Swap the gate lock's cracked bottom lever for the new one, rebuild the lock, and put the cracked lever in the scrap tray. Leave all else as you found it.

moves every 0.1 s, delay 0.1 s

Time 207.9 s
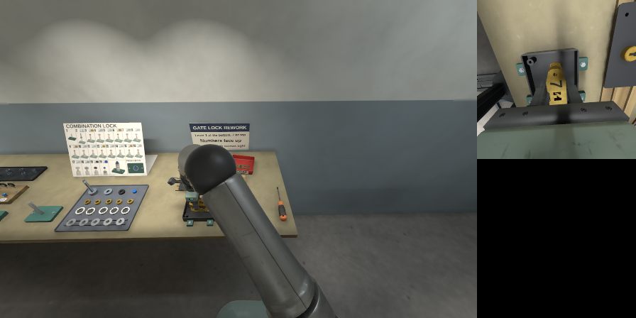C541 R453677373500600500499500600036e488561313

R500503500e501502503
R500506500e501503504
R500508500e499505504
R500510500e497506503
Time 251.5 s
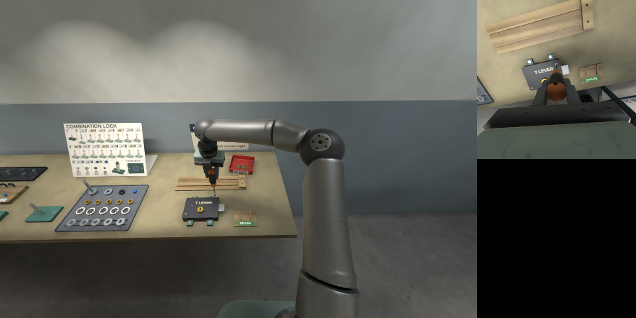C541 R473638381500600502597500477031e550565334

R499505501500560500500e486487492
R499505501500560500500e486487492
R499505501500560500500e485489493
R499505501500561500500e485489492
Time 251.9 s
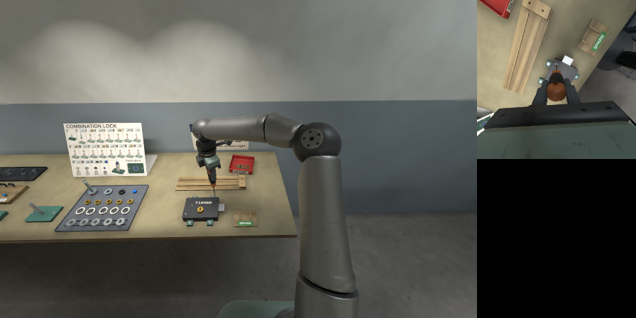C541 R473638381502600501542500409031e544559330

R500505501500560500500e486490492
R500505501500560500500e486491493
R500505501500560500500e487492493
R501505501500561500500e487492492
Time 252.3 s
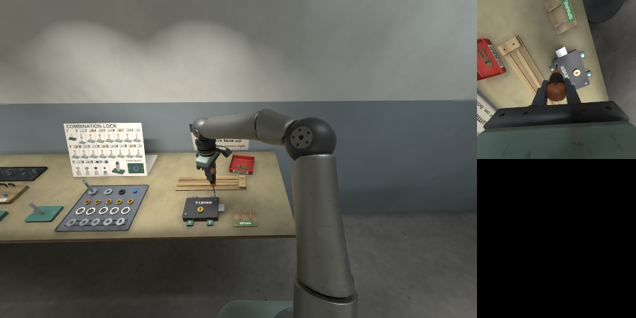C541 R473638382502600499456500410031e538554327

R501505501500561500500e487493492
R501505501500560500500e488493492
R501505500500560500500e488493492
R501505500500560500500
